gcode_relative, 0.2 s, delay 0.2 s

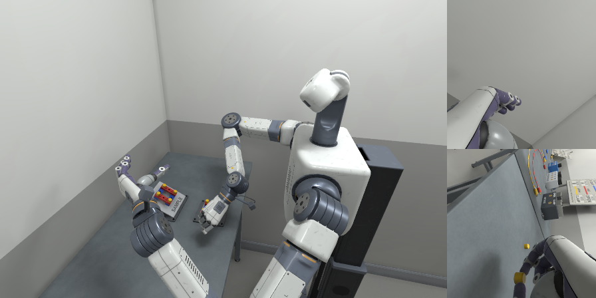R 426 52 63, 57 -4 -82, 12 99 4, 4, tips 18 33 106, 19 59 108, 7 45 64, -10 42 57, -22 42 52. L 543 188 426, 3 -99 13, -99 -5 -14, 96, tips 15 12 123, 21 -106 124, 4 -106 125, -13 -107 122, -28 -104 102. Camera 204 693 784, 19 -86 -48, -97 -22 0

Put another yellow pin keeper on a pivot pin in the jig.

T1 G91 G1 X-4.5 Y-40.3 Z-2.8 A0.5 B0.0 C-6.3 S0.0
